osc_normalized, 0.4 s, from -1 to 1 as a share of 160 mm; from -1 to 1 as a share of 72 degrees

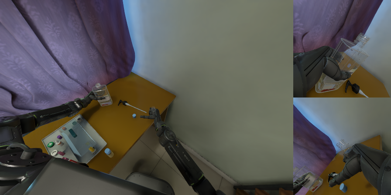R 477 117 870, 25 96 -9, 97 -24 5, 29, tips 13 -12 103, 17 31 56, 5 30 55, -9 27 50, -20 33 46. L 527 433 868, 48 -84 -26, -87 -48 -8, 43, tips 14 -13 104, 17 -69 105, 3 -68 105, -11 -68 102, -22 -68 92. Base. Head 14 49. Camera 128 23 1398, 64 16 -75, 25 -97 0

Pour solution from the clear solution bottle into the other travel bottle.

[0.004, -0.004, 0.001, 0.002, -0.001, -0.001, 0.16, 0.000, 0.000, 0.000, 0.000, 0.000, 0.000, 0.000, 0.000, 0.000, 0.000, 0.000, 0.000, 0.000, 0.000, 0.000, 0.001, 0.001, -0.037, 0.000, 0.000, 0.000, 0.30, 0.000, 0.000, 0.000, 0.000, 0.000, 0.000, 0.000, 0.000, 0.000, 0.000, 0.000, 0.000, 0.000, 0.000, 0.000, 0.000, 0.000, 0.000, 0.000, 0.000]
